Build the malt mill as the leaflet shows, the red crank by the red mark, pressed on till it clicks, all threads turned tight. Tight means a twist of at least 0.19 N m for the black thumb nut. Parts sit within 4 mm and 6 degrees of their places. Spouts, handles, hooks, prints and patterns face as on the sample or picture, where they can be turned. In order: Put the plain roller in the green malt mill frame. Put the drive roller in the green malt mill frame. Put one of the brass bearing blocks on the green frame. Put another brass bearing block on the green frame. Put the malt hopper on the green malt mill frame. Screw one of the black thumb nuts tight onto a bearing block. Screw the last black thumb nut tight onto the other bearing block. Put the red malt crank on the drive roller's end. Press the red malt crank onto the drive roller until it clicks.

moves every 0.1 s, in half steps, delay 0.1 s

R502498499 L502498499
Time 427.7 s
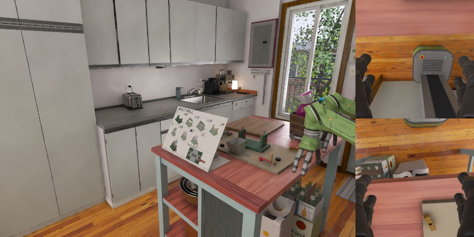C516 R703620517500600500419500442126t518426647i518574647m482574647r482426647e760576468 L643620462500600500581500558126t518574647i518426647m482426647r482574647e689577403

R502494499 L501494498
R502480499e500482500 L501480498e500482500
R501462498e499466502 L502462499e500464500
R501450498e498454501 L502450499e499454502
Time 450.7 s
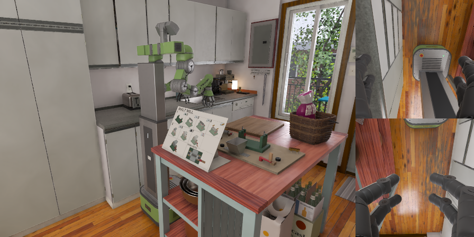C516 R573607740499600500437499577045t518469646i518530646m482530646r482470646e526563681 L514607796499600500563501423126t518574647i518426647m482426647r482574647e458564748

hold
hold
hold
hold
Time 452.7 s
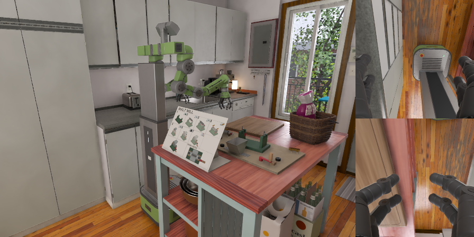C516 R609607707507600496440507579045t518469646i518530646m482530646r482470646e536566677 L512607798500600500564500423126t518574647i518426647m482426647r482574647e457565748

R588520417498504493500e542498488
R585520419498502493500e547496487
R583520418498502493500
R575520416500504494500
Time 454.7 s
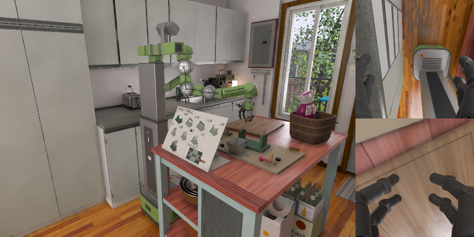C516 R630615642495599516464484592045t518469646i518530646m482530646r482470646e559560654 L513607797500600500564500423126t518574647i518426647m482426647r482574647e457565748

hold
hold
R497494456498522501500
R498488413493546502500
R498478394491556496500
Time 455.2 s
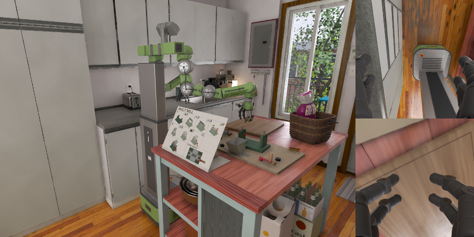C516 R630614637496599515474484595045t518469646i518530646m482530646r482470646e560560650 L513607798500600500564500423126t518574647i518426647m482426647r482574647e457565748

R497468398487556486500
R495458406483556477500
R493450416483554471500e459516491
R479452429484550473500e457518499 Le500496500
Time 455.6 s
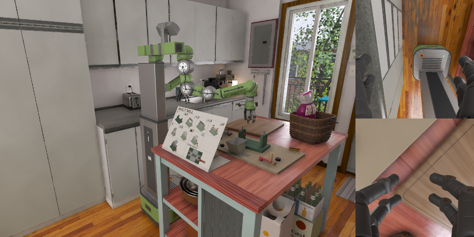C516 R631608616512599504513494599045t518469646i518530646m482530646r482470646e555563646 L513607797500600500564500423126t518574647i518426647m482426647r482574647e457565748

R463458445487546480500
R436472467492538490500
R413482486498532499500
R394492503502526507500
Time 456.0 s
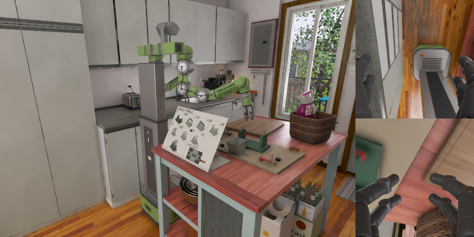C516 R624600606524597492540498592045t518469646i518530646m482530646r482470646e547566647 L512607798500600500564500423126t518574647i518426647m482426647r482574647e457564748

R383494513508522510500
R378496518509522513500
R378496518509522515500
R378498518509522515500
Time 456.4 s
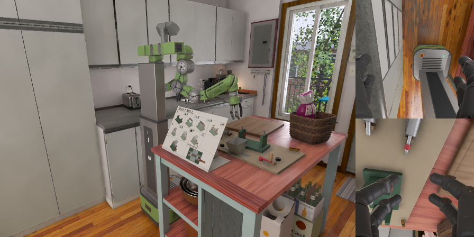C516 R598599607516598492558497581045t518469646i518530646m482530646r482470646e529567656 L512607798500600500564500423126t518574647i518426647m482426647r482574647e457564748

R378498516511522515500
R380500516511522515500e447486538
R388502517509520515500e453490539
R405512515507518512500e461494538
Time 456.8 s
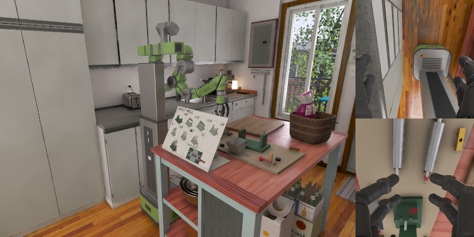C516 R572598611507600496571498571045t518469646i518530646m482530646r482470646e517565665 L512607798500600500564500423126t518574647i518426647m482426647r482574647e457564748

R423524511508514510500e471496534
R447540507506510508500e481508524
R468548504
R485552502501502502500
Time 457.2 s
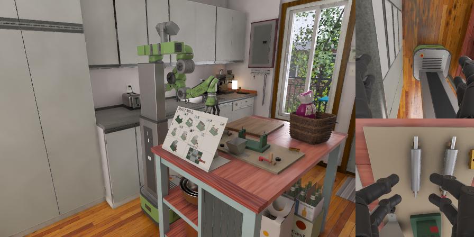C516 R558604613501600499577499563045t518469646i518530646m482530646r482470646e512567670 L512607798500600500564500423126t518574647i518426647m482426647r482574647e457564748

R496546499
R498534499
R498522499
hold
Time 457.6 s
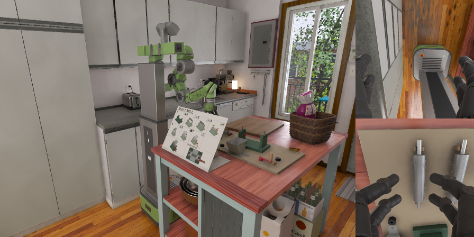C516 R557613613500600500578500563045t518469646i518530646m482530646r482470646e511572671 L512607798500600500564500423126t518574647i518426647m482426647r482574647e457564748

hold
hold
R507502498
R514506493
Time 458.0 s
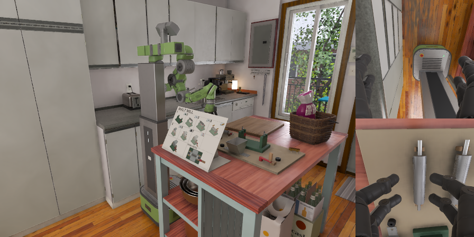C516 R558614613500600500578500563045t518469646i518530646m482530646r482470646e511573671 L512607798500600500564500423126t518574647i518426647m482426647r482574647e457564748

R521512491499502502500
R523520490
R516530494500502500500
R507538496
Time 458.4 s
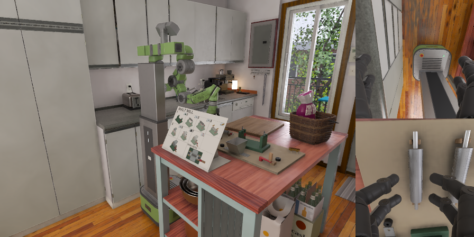C516 R562618611499600500578501562045t518469646i518530646m482530646r482470646e514575668 L512607798500600500564500423126t518574647i518426647m482426647r482574647e457564748

R502542499
R500544500
R498540501
R498534501
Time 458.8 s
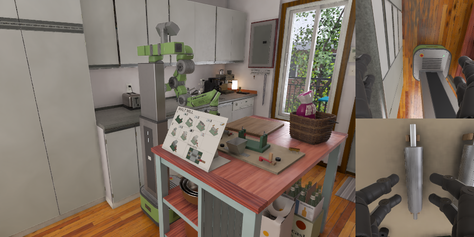C516 R562626611499600500579500562045t518469646i518530646m482530646r482470646e514579668 L512607798500600500564500423126t518574647i518426647m482426647r482574647e457564748

R498524499
R498514499
R498506499
hold
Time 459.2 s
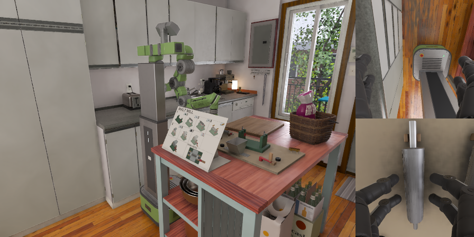C516 R562631611500600500579500562045t518469646i518530646m482530646r482470646e513581669 L512607798500600500564500423126t518574647i518426647m482426647r482574647e457564748

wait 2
R499498498t500505500i500496500m500496500r500504500
hold
Rt500505500i500496500m500496500r500504500
Rt500504500i500496500m500496500r500504500
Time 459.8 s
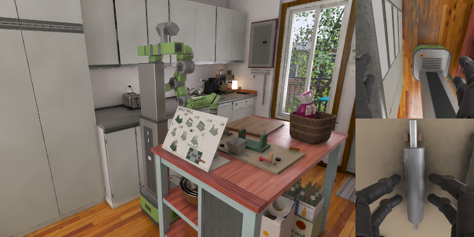C516 R562631611500600500579500562037t518474646i518527646m482527646r482473646e513581669 L512607798500600500564500423126t518574647i518426647m482426647r482574647e457564748

Rt500504500i500496500m500496500r500504500
Rt500504500i500496500m500496500r500504500
Rt500504500i500496500m500496500r500504500
Rt500504500i500496500m500496500r500504500
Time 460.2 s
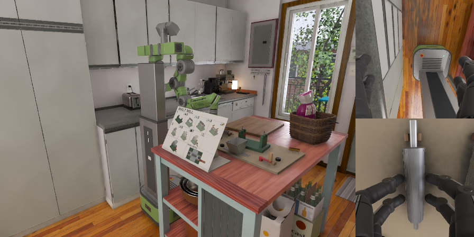C516 R562631611500600500579500562029t518478646i518523646m482523646r482477646e513581669 L512607798500600500564500423126t518574647i518426647m482426647r482574647e457564748

Rt500499500i500496500m500496500r500504500
Rt500501500i500499500m500499500r500501500
Rt500515494i500480492m500480492r500519492
Rt500529486i500463480m500463480r500537480
Rt500536479i500453469m500453469r500547469
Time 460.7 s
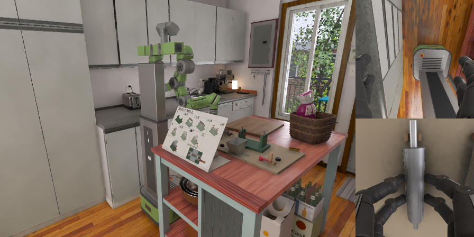C516 R562631611500600500579500562024t518480646i518520646m482520646r482480646e513581669 L512607798500600500564500423126t518574647i518426647m482426647r482574647e457564748

R500496500i500454470r500545470
R500482500t500534481r500545471
R500464500r500544471
R500436500
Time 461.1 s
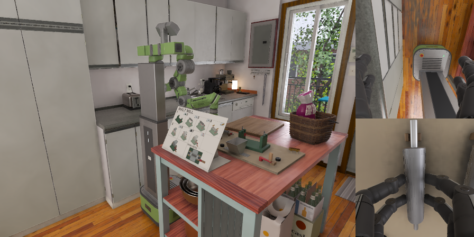C516 R562629611500600500579500562022t518482645i518520645m482520645r482481645e513581668 L512607798500600500564500423126t518574647i518426647m482426647r482574647e457564748

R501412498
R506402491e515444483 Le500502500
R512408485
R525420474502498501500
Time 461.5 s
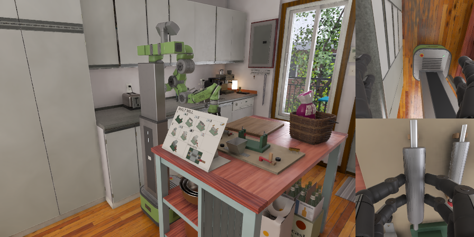C516 R564609609500600500579500562022t518482645i518520645m482520645r482481645e516570665 L512607798500600500564500423126t518574647i518426647m482426647r482574647e457564748

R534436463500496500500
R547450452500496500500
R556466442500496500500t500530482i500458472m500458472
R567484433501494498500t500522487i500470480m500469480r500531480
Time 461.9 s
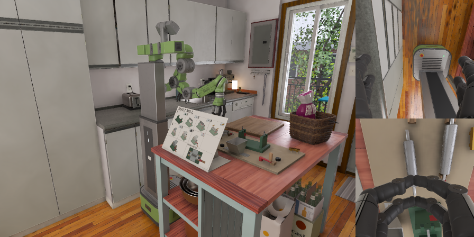C516 R574598600499600500577500564000t518495640i518504639m482504639r482495639e526562654 L512607798500600500564500423126t518574647i518426647m482426647r482574647e457564748

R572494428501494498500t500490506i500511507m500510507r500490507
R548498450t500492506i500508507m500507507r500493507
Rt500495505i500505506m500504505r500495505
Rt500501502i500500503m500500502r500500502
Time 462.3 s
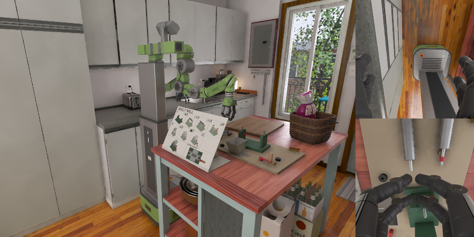C516 R584598590499600501575500566006t518488646i518510645m482510645r482490645e535560644 L513607797500600500564500423126t518574647i518426647m482426647r482574647e457564748

Rt500504501i500496501m500496501r500504501
R495496503500500500500t500505500i500494500m500495500r500505500
R495502503500500500500t500495500i500506500m500506500r500495500
R487510509497498497500t500488500i500513500m500513500r500488500
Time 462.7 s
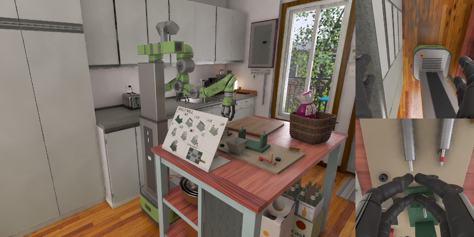C516 R583597590500600501575500566000t518492647i518507647m482507647r482492647e535560644 L512607798500600500564500423126t518574647i518426647m482426647r482574647e457564748

R470524521492496492500t500483500i500518500m500518500r500482500e459528545
R446538540485496486500t500483500i500518500m500518500r500482500
R433546553482494483500r500487500
R432546557482494483500
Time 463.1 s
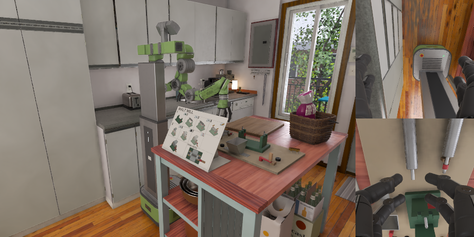C516 R574605597509599491573499569041t518471647i518528647m482528647r482472647e522570658 L513607797500600500564500423126t518574647i518426647m482426647r482574647e457564748

R445536546483494485500
R463526530488496491500
R479514515
R491508504498500499500
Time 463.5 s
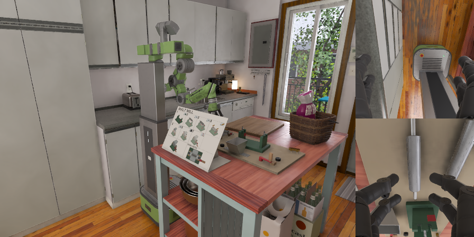C516 R566611605517597483571500571045t518469647i518530647m482531647r482469647e512576670 L512607798500600500564500423126t518574647i518426647m482426647r482574647e457564748

hold
hold
hold
hold
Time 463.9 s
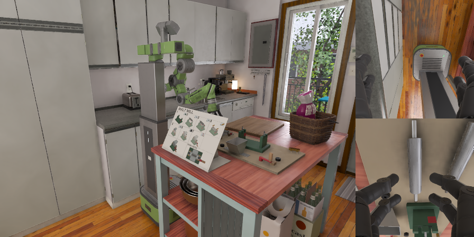C516 R566611604517597483571501571045t518469647i518530647m482531647r482469647e510577672 L512607798500600500564500423126t518574647i518426647m482426647r482574647e457564748

hold
R500498500
hold
R501500498
hold
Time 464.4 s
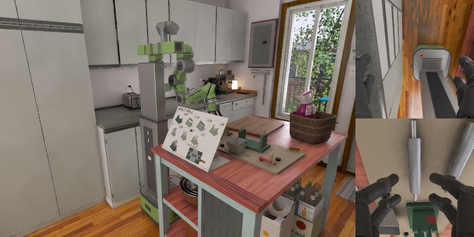C516 R566611605517597483571501571045t518469647i518530647m482531647r482469647e511577672 L512607798500600500564500423126t518574647i518426647m482426647r482574647e457564748

hold
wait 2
R500500500501500498500
hold
R499502498
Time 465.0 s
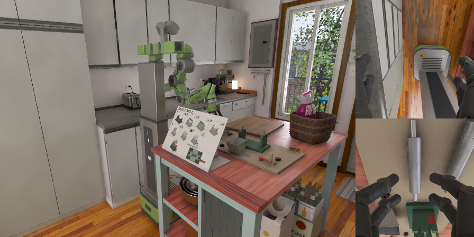C516 R566611605517597483571500571045t518469647i518530647m482531647r482469647e511577672 L512607798500600500564500423126t518574647i518426647m482426647r482574647e457564748

R499502498502498501500
hold
hold
hold
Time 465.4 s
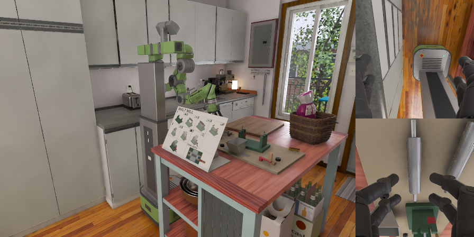C516 R566612604517597484570499571045t518469647i518530647m482531647r482469647e511577671 L512607798500600500564500423126t518574647i518426647m482426647r482574647e457564748

R498512499
R499526498
R499542498
R499550498498500499500
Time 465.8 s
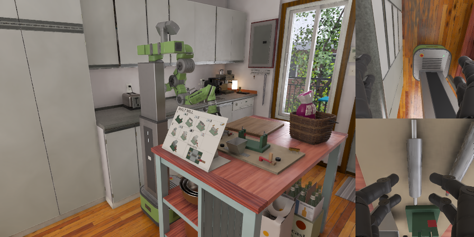C516 R566617604517597484570499571045t518469647i518530647m482531647r482469647e511579672 L512607798500600500564500423126t518574647i518426647m482426647r482574647e457564748

R498552499
R498544499
R500534500
R498526499
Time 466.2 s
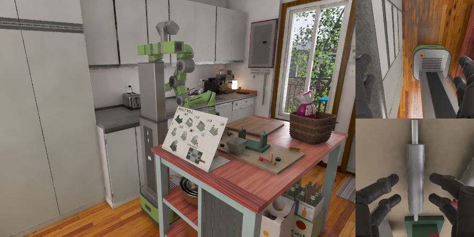C516 R566627604517597483570500571045t518469647i518530647m482531647r482469647e509582674 L512607798500600500564500423126t518574647i518426647m482426647r482574647e457564748

R498518499
R498510499
hold
hold
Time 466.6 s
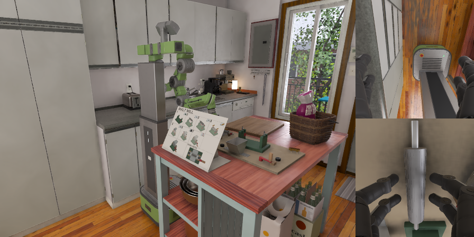C516 R566629604517597483570500571045t518469647i518530647m482531647r482469647e509582674 L512607798500600500564500423126t518574647i518426647m482426647r482574647e457564748

hold
R500500500t500506500i500494500m500495500r500505500
hold
R500500500t500506500i500494500m500495500r500505500
Rt500506500i500494500m500495500r500505500
Rt500506500i500494500m500495500r500505500
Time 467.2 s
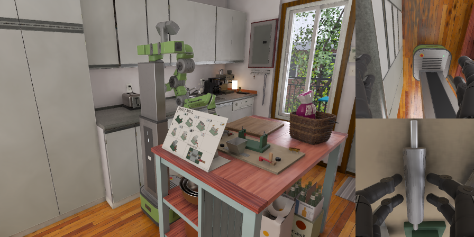C516 R566629604517597483570500571033t518475647i518524647m482526647r482474647e509582674 L512607798500600500564500423126t518574647i518426647m482426647r482574647e457564748

Rt500506500i500494500m500495500r500505500
Rt500501500i500499500m500495500r500505500
Rt500501499i500499499m500498500r500505500
Rt500510497i500487496m500489497r500510497
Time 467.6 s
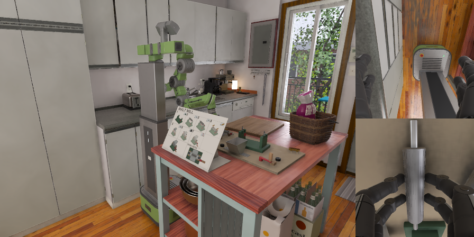C516 R566629604517597483570500571027t518479647i518522647m482522647r482479647e509582674 L512607798500600500564500423126t518574647i518426647m482426647r482574647e457564748

Rt500524490i500467485m500470486r500529486
Rt500534481i500453471m500455472r500544472
Rt500536478i500450465m500452467r500547468
Ri500450466r500546470
